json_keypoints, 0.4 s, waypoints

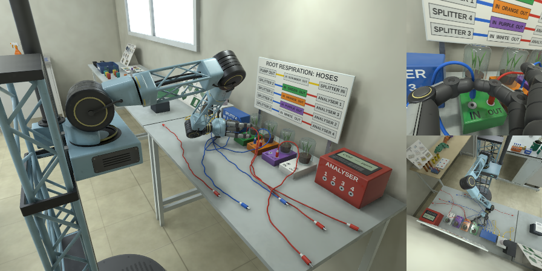R 827 186 95, 96 -28 -3, -28 -96 7, 0, tips 0 -14 159, 30 94 176, 0 8 161, -30 94 177. Base. Camera -23 -839 659, 46 78 -43, 86 -51 0
{"arm": {"points": [711.6, 219.4, 98.9, 829.5, 195.4, 94.4, 824.0, 176.2, 95.8], "thumb": [0.0, -13.5, 158.6], "index": [30.3, 93.9, 176.4], "middle": [0.0, 8.2, 160.9], "ring": [-30.3, 93.8, 176.5]}, "base": [0.0, 0.0, 0.000]}

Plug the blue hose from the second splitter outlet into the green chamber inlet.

{"arm": {"points": [708.1, 219.5, 92.0, 826.0, 195.4, 87.6, 820.4, 176.2, 89.0], "thumb": [0.0, -7.2, 155.1], "index": [30.3, 94.7, 175.9], "middle": [0.0, -1.9, 155.5], "ring": [-30.3, 94.6, 176.0]}}
